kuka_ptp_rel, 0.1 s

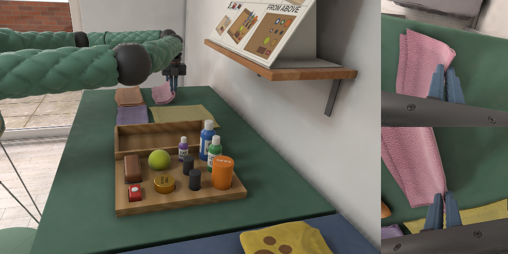R joints 93 -5 -93 64 -86 88 -18, 831 298 64, 0 0 -100, 100 -5 0, 6. L joints 80 59 -75 89 84 -96 -63, 839 476 65, 0 0 -100, 100 -5 0, 5. Torso joints 522. Base. Camera 587 -893 460, 24 86 -44, 97 -25 4

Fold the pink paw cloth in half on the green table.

R: PTP_REL {A1 -0.36, A2 -0.33, A3 -0.20, A4 -1.04, A5 -0.19, A6 -0.27, A7 -0.70}
R: GRIP(7.0)
L: PTP_REL {A1 -0.30, A2 -0.49, A3 -0.07, A4 -0.81, A5 -0.31, A6 0.39, A7 -0.35}
L: GRIP(0.0)
